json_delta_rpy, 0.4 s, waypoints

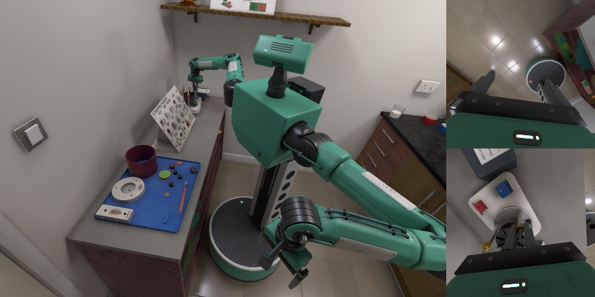R -37 -927 164, 0 0 -100, -61 79 0, 16. L 389 448 313, 0 0 -100, 0 -100 0, 110. Base. Camera 675 564 900, -44 -64 -63, -85 52 7

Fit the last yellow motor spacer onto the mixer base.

{"right": {"position": {"x": 0.2, "y": 0.0, "z": 0.2}, "rotation": {"roll": 0.1, "pitch": 0.1, "yaw": 0.0}, "grip": 0.24}, "left": {"position": {"x": 0.0, "y": -0.4, "z": 0.3}, "rotation": {"roll": 0.0, "pitch": 0.1, "yaw": 0.0}}, "base": {"forward": 0.1, "left": 0.0, "turn_left": 0.0}}
